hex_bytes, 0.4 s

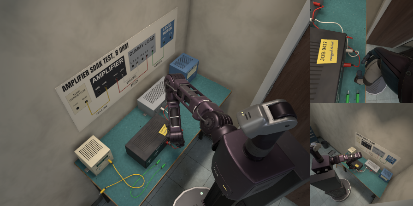R 86 1123 599, -46 88 8, 83 40 39, 12, tips 14 22 91, 14 57 92, 5 36 62, -8 34 55, -18 33 49. Base. Camera 1234, -1 78 63, 100 2 0

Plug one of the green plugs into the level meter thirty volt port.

60663C8FD55A983BBCD89800800800800800800800800800800800800800800800800800800
